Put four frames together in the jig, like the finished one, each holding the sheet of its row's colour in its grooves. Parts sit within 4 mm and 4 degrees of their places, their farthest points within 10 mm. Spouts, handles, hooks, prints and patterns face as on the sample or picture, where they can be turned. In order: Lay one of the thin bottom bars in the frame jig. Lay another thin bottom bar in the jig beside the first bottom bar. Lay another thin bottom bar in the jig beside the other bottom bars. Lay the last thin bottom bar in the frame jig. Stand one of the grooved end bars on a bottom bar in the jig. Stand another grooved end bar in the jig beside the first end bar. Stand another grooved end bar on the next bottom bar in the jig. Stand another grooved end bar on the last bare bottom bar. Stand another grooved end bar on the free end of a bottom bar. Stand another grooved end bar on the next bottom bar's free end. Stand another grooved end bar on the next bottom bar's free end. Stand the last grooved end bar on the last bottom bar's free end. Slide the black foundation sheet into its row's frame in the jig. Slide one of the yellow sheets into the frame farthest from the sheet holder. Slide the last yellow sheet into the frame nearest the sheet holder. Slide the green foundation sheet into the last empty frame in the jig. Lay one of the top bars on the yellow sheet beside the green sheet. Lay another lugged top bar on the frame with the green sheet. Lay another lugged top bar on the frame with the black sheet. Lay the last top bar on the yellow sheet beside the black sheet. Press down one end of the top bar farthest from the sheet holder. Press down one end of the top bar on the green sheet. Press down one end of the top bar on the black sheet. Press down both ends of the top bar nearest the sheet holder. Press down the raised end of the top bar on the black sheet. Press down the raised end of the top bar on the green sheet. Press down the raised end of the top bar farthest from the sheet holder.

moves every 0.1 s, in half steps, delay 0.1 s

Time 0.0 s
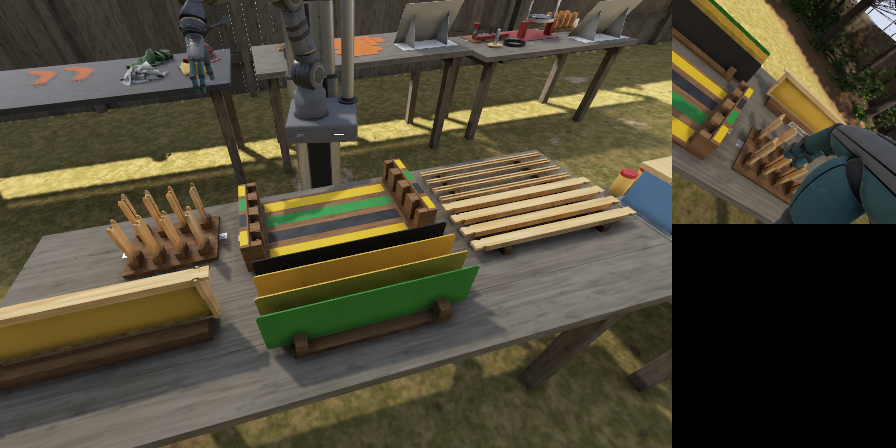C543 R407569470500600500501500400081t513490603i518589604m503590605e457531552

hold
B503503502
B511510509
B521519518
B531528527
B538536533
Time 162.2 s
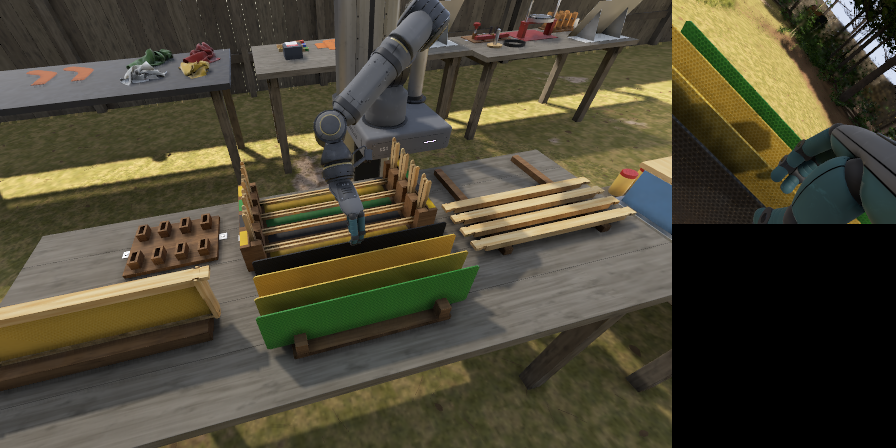C543 R504612363503599489524488404025t513521605i518558605m504558605e544535441

Re563592473
Re552594477
hold
hold
hold
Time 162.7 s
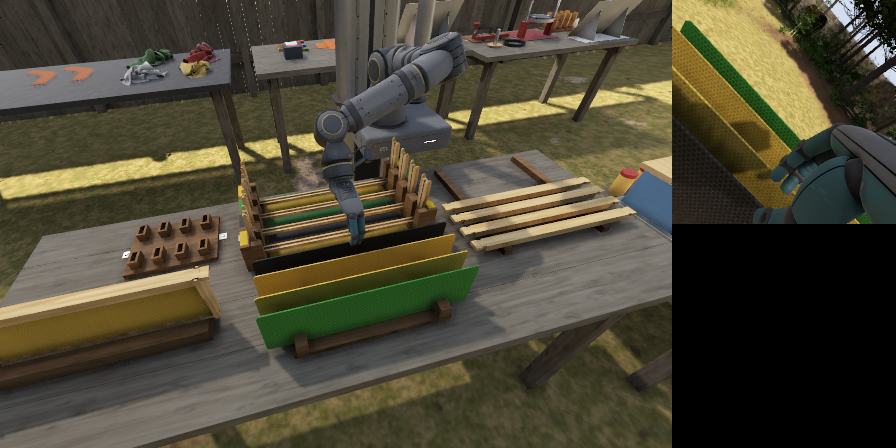C543 R504612363503599489524488404025t513521605i518558605m504558605e556551436

hold
R500500500
hold
R500502500t500504500i500498500m500497500
R500514500t500506500i500496500m500495500
R498528502i500496500m500495500e501518496
R498540502t500505500i500496500m500494500
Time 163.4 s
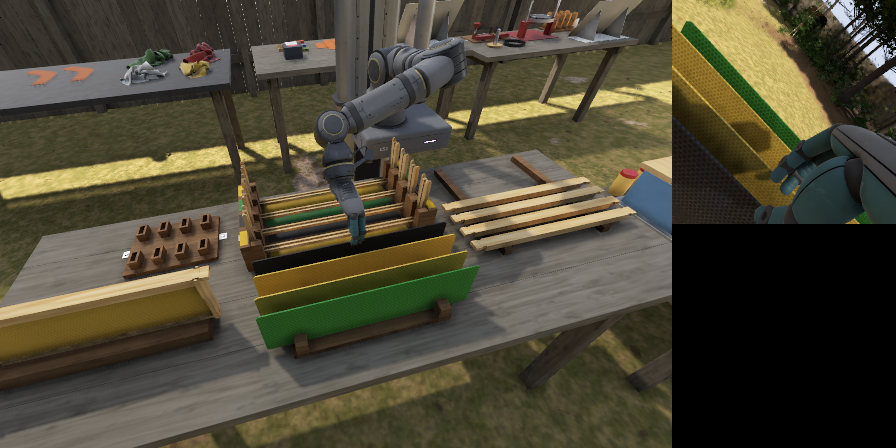C543 R504612363503599488524488404020t513523605i518557605m504555606e557553435

R498542500t500505500i500496500m500494500
R500532500t500505500i500496500m500494500
Rt500505500i500495500m500494500
Rt500505500i500495500m500494500
Rt500505500i500495500m500495500
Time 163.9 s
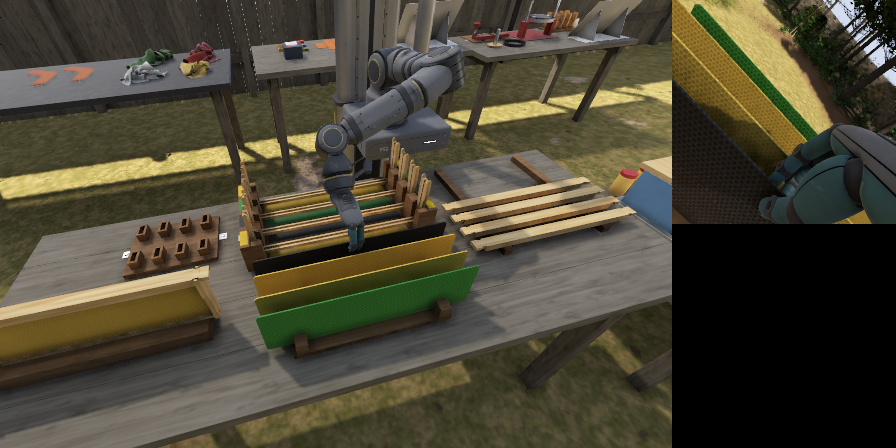C543 R504619363503599488524488404006t513531605i518550605m504547606e556556435

Rt500503500i500495500m500499499
Rt500500499i500495500
Rt500504498i500499499m500497498
Rt501509497i500497498m500495498
Rt501513496i500496497m500494498
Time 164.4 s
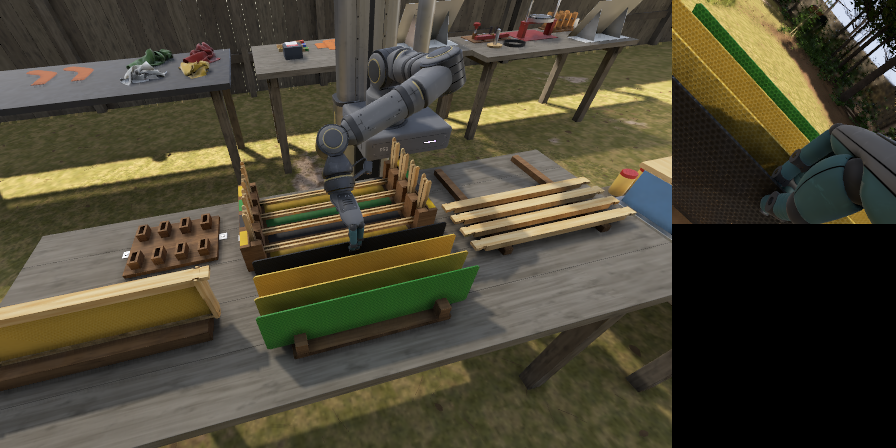C543 R504619363503599488524488404000t513532605i518545606m504545605e556556435

Rt501513496i499495498
Rt502512496m500494498
Ri499494498m501493497
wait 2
Rm500494497
Rt502511496
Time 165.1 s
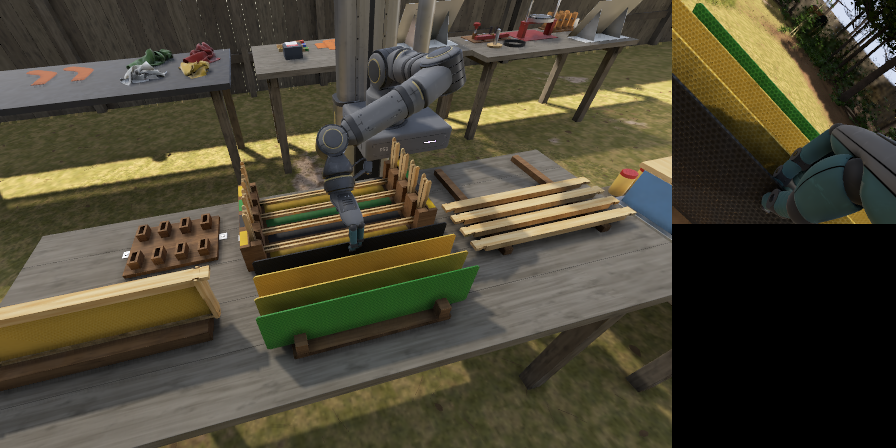C543 R504619363503599488524488404000t513534605i517545605m503544606e556556435

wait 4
R498486500
R498468500
R500440500
R500418500e506468511
R499394504e505458515
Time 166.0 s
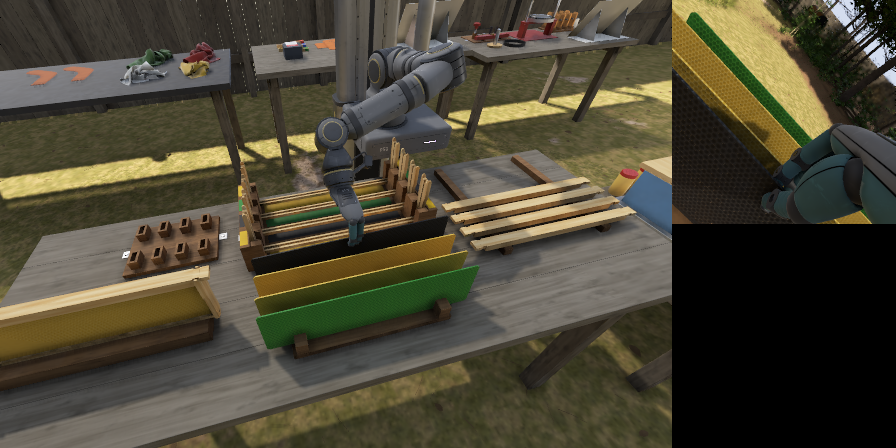C543 R504614363503599488524488404000t513534605i517545605m503544606e556554435

R496376509498500498500e502454517
R494366519
R491366533499500496500
R484374552i500495498
R480386571501500496500t500511496e501444531
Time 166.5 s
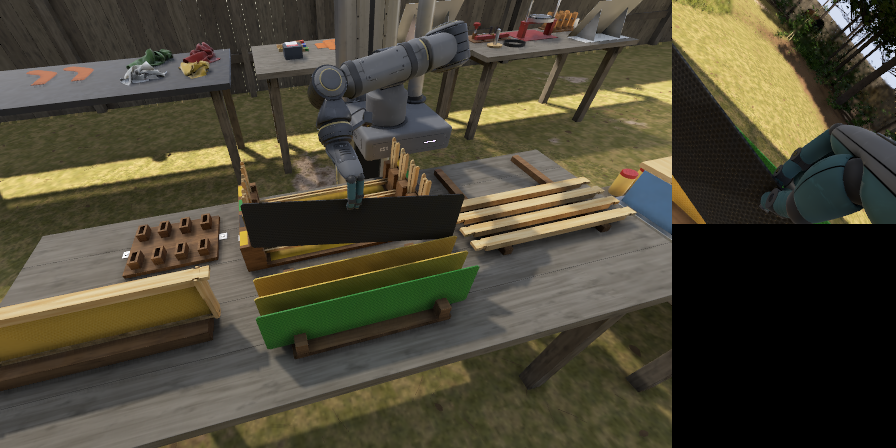C543 R503590366504599488524487404000t514534605i517545605m503543605e557545439

R473410592501500496500e505452532
R470434610499500496500e506458530
R467458624499500496500t499511496e504462529
R465474630i499494498e500466527
R465486630501500496500e495470521
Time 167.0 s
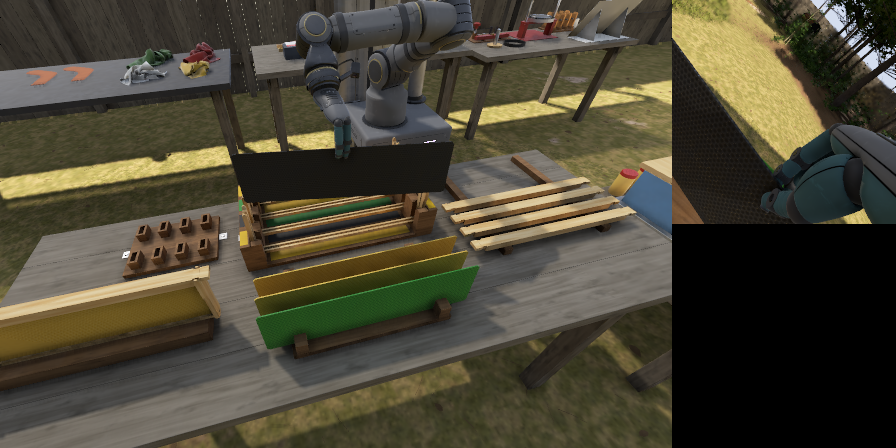C543 R498575386506599487524486404000t513534605i517546605m503543605e558535445

R467492620501500496500e490474516
R473500596e490482510
R481506569
R489508539
hold
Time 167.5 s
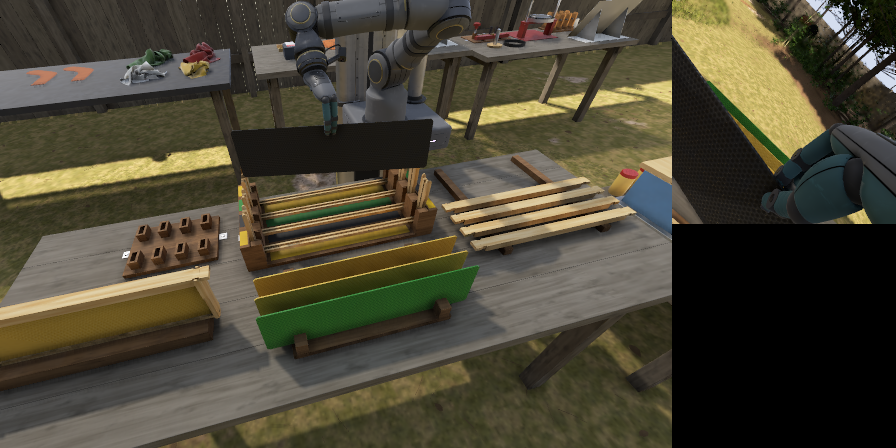C543 R492574406508599486523485404000t513534605i516546605m503543605e557530448

hold
hold
R498500500
hold
hold
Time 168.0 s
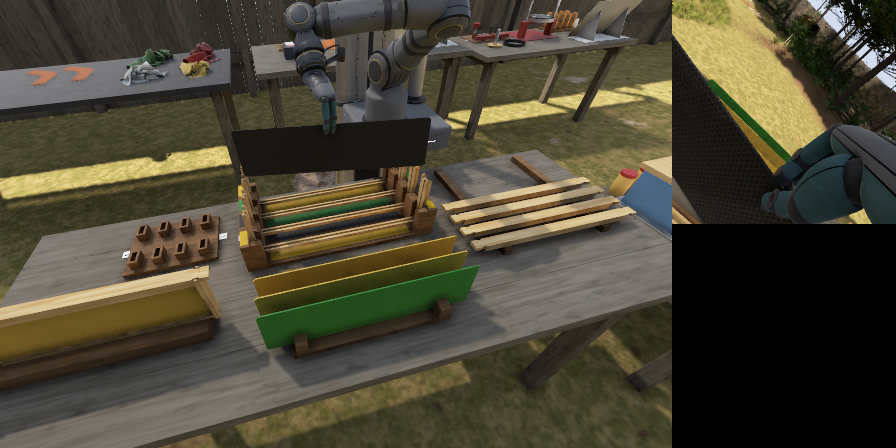C543 R492574407508599487523485404000t513534605i516546605m503543605e556530448

hold
hold
hold
R500500500500494500500
R500500500502486498500
